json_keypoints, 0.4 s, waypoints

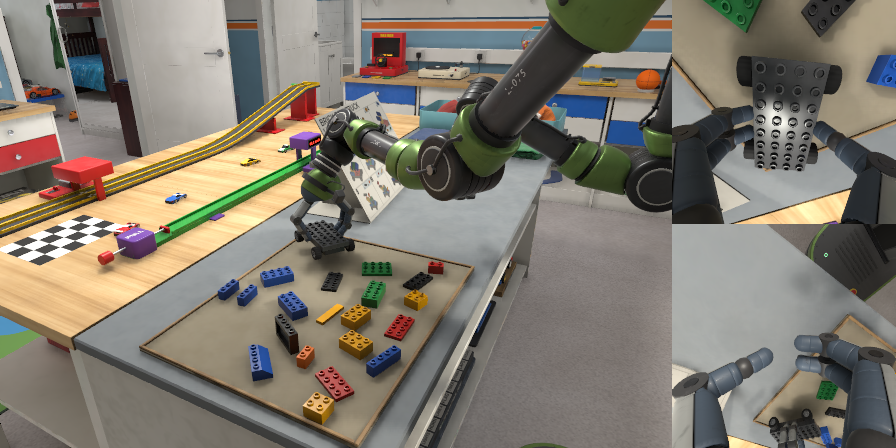R 452 -151 122, 0 0 -100, -77 64 0, 21, tips 0 -19 129, 12 18 130, -12 18 130. L 650 90 57, -1 -1 -100, 37 93 -1, 59, tips 0 39 138, 12 -38 139, -12 -38 139. Base. Camera -46 802 533, 62 -67 -41, -74 -67 -3
{"right": {"points": [452.4, -150.3, 242.1, 468.0, -163.7, 122.1, 436.9, -137.5, 122.1], "thumb": [0.0, -19.4, 129.3], "index": [11.5, 18.4, 130.2], "middle": [-11.5, 18.4, 130.2]}, "left": {"points": [650.6, 90.3, 176.9, 664.6, 126.2, 56.6, 635.0, 52.8, 57.3], "thumb": [0.0, 38.6, 138.0], "index": [11.5, -37.6, 139.4], "middle": [-11.5, -37.6, 139.5]}, "base": [0.0, 0.0, 0.000]}

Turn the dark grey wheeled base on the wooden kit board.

{"right": {"points": [452.6, -150.2, 242.0, 468.1, -163.7, 122.1, 437.1, -137.6, 122.0], "thumb": [0.0, -19.3, 129.3], "index": [11.5, 18.2, 130.2], "middle": [-11.5, 18.2, 130.2]}, "left": {"points": [649.4, 96.4, 181.4, 679.1, 109.4, 61.4, 619.6, 83.9, 61.4], "thumb": [0.0, 31.3, 136.5], "index": [11.5, -32.0, 138.9], "middle": [-11.5, -32.0, 138.9]}, "base": [0.0, -0.1, 0.000]}
